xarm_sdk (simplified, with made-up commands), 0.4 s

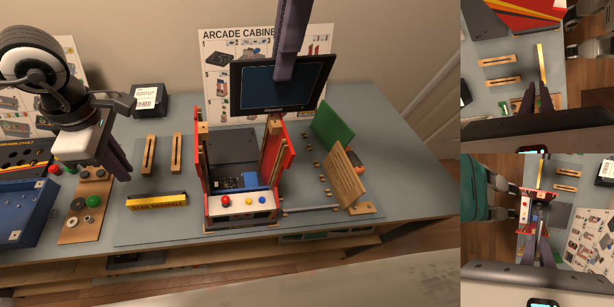R 405 -121 378, -1 0 -100, 100 -3 -1, 11. L 407 188 153, 0 0 -100, -100 3 0, 12. Base. Head -8 54. Camera 143 -10 547, 58 -8 -81, -14 -99 0
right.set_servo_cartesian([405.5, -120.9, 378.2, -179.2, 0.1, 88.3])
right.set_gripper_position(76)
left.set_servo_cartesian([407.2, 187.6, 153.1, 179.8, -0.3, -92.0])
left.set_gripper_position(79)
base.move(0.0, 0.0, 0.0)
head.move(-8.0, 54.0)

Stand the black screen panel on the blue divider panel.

right.set_servo_cartesian([359.9, -66.2, 373.6, -179.8, -0.3, 88.4])
right.set_gripper_position(2)
left.set_servo_cartesian([407.0, 187.7, 152.8, 179.8, -0.3, -92.0])
